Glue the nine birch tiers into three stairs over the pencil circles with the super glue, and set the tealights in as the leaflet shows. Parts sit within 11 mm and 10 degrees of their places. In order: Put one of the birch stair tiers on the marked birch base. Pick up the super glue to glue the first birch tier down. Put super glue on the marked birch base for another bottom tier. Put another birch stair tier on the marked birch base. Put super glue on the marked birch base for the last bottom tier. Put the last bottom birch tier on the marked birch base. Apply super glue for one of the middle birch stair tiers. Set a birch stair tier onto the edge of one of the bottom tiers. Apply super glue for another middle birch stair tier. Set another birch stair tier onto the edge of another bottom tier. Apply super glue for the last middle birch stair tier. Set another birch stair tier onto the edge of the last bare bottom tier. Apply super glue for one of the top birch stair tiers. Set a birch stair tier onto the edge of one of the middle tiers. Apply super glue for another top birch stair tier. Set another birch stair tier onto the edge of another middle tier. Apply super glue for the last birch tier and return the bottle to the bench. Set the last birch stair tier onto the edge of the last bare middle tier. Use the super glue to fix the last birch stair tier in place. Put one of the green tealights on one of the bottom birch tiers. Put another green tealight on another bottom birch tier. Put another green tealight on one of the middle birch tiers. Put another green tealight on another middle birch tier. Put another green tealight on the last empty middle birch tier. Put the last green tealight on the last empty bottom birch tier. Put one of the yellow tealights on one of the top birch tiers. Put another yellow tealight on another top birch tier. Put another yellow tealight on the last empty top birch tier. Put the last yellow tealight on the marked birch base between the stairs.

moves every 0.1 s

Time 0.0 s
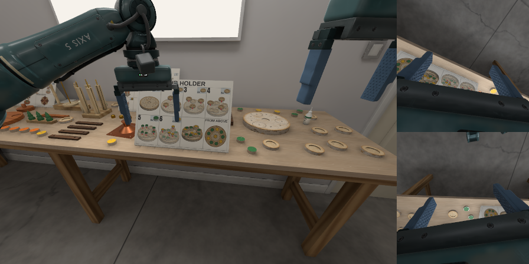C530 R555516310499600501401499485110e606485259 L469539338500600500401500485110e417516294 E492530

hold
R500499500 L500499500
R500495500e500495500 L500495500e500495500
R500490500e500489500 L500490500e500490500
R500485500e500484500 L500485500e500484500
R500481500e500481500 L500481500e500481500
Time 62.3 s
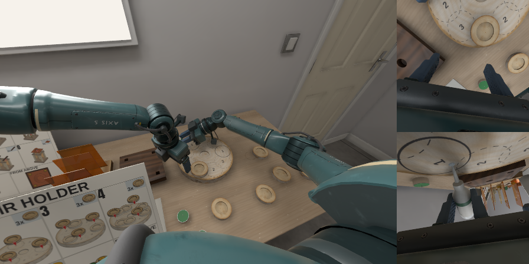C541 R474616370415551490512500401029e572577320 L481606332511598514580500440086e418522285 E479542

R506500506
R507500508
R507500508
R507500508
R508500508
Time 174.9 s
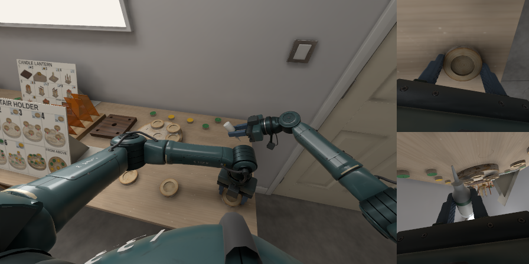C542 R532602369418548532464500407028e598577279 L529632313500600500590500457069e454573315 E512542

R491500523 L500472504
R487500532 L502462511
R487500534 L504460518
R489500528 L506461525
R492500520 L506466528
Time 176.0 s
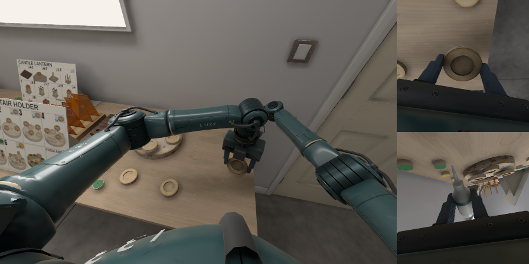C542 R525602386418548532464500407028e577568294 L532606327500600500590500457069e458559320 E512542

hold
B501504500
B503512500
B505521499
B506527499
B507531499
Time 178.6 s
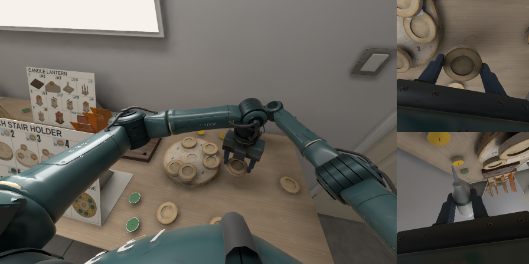C542 R525602386418548532464500407028e577568294 L532606327500600500590500457069e457559321 E512542

hold
hold
hold
hold
L500484500
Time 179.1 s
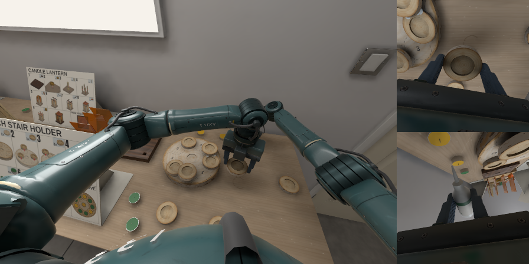C542 R525602386418548532464500407028e577568294 L532605327500600500590500457069e458559320 E512542

L500468500
L500454500e502467507
R498500500 L500448499e502456507
R486501499499502499500 L499443500e501444506
R472502498499505498500e501505498 L498445499e499446502
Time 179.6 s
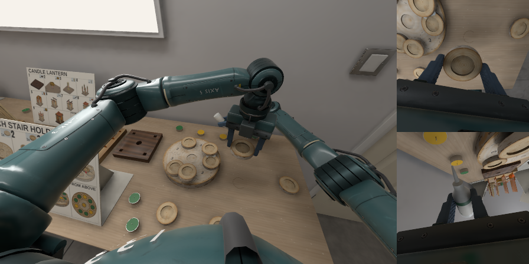C542 R521603386419549533462500407028e577568294 L532580327500600500590500457069e458541323 E512542

R458503497498507497500e498511496 L491446500e493450499
R450503496498508497500e492509499 L483450499e484454497
R446504496498509497500 L467463499e469465498
R446502496499509497500 L453476499
R446502496498509497500 L445490499
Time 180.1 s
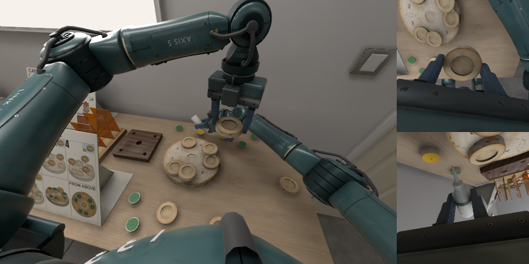C542 R495605383428555543449499414028e572571294 L516560327501600500590499457069e445521323 E512542

R446503496498509497500 L444497499e446497495
R447505496499510497500 L443501498e443492489
R450507496499510498500 L443501498
R461511497499507499500 L443501498
R475516498499505499500 L444504499
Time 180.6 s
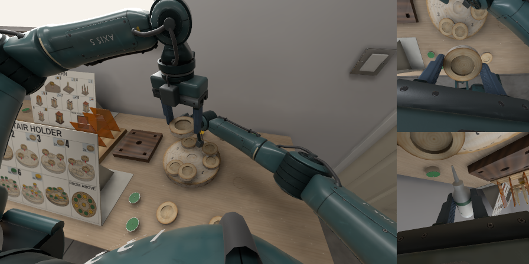C542 R471609381438559551436500423028e555569296 L486560325501600500590499457069e416520316 E512542

R489513499 L449515499
L456527499
L470541499
L486551500
L496556500
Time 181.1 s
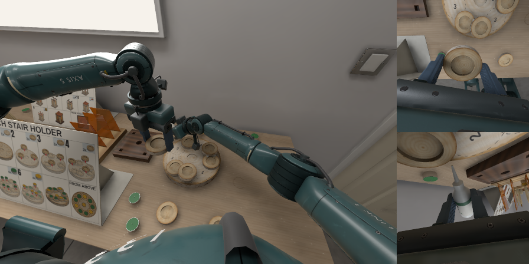C542 R469611381439559552435500424028e551569296 L470579324500600500590499457069e398530308 E512542

L499553500
L500540500
L500527500
L500513500
L500504500
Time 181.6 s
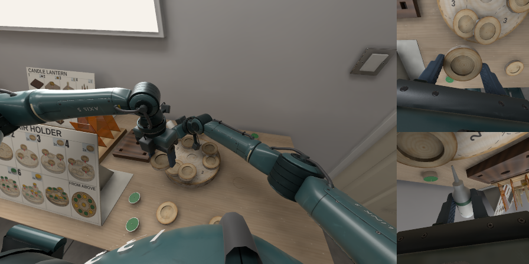C542 R469611381439559552435500424028e551569296 L470595324500600500590500457069e397539307 E512542

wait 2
R501501500
R501502498
R501503498
R500504499
R500504500
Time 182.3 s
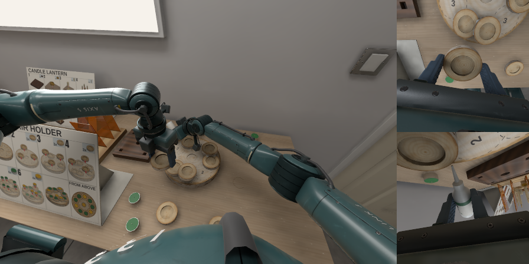C542 R469612381439559552435500424028e552570295 L470595324500600500590500457069e397539307 E512542

R500503499
R500503499
R500504500
R500504500
R500500500
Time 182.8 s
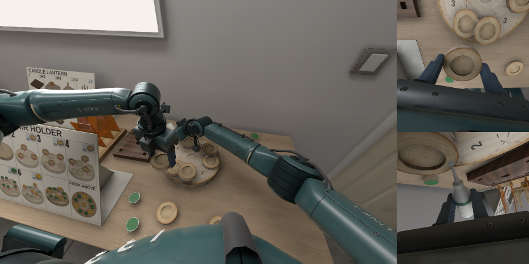C542 R469613381439559552435500424028e551571295 L470595324500600500590500457069e397539308 E512542

hold
hold
hold
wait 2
R501500497
R502500494
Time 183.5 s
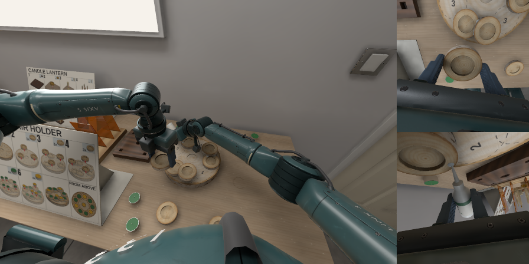C542 R470613380439559552435500424028e552571295 L470595324500600500590500457069e397539307 E512542

R504500492
R505500492
R505500492
R505500492
R504500492
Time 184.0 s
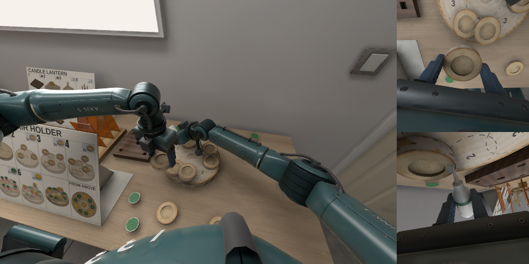C542 R472613376439559552435500424028e558573294 L470595324500600500590500457069e397539307 E512542

R504499493
R502496495
R501493499
R500494500
hold
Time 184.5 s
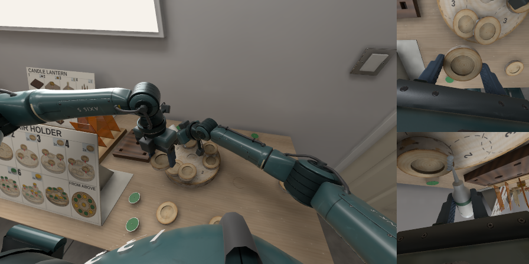C542 R473611374439559552435500424028e561573294 L470595324500600500590500457069e397539307 E512542

hold
hold
R509491498 L491485496500498503500
R520483496 L483470492499496506500
R535483493 L478457490498493506500
R544490491 L478453490497491502500
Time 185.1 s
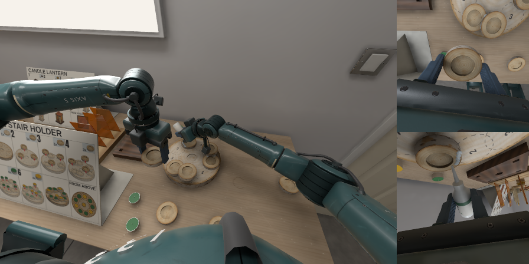C542 R481606373439559552435500424028e570572294 L464584322495600499593504462069e395534305 E512542

R550494490e548497487 L484458495497489491500
R550495489e547495485 L494468500496489481500
R548495489 L504483505495490476500
R545496491 L511494508496492474500
R535497493 L517500509496493472500
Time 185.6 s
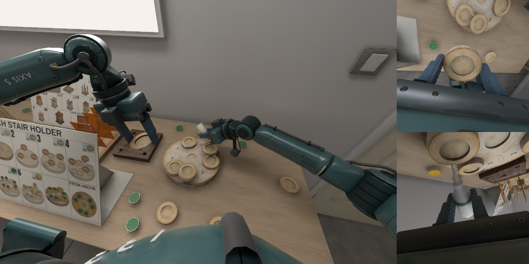C542 R506603367439559552435500424028e593571286 L463571322527596494594472480069e383534292 E512542

R522498495 L520503509498495472500
R510499498 L527509506502499473500
L535516502506503476500
L540523494513508488500e503507506
L540527488518512500500
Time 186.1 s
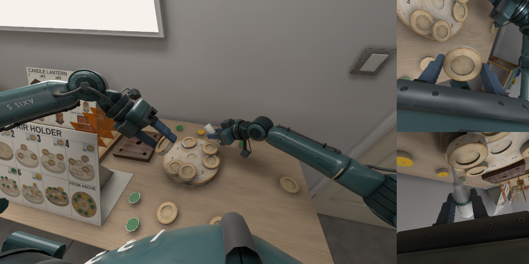C542 R512603366439559552435500424028e598570283 L478577324563578498575439475069e379540287 E512542

L536530491519513511500
L529534501516511518500
L516534521508504522500
L504532539501496522500
L493527549496489520500
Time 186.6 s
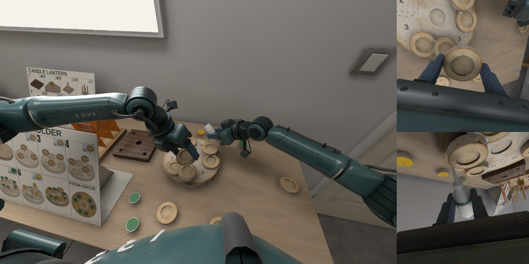C542 R512603366439559552435500424028e598570283 L489594330537593507585470456069e397542307 E512542

L487523552494486518500e532497522
L483521552493484516500e531496519
L482523551494484515500
L480527547496485514500
L479531541497487512500
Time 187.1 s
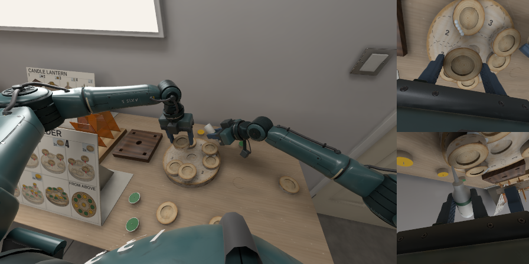C542 R512603366439559552435500424028e598570283 L481607356507600501598493483069e413542317 E512542

L481530528499492507500
L485526516500496503500
L491516507
hold
hold
